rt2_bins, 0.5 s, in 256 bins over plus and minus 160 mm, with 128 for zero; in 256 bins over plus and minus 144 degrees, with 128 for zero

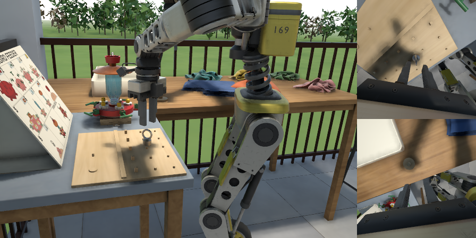R 323 -240 1049, 0 0 -100, -98 -21 0, 36. L 319 274 886, 0 0 -100, -51 -86 0, 30. Base. Camera 157 1058 1163, 9 -94 -32, -99 -10 3

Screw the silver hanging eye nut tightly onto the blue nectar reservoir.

0 128 128 128 128 128 128 172 129 128 125 128 128 133 186 128 128 128
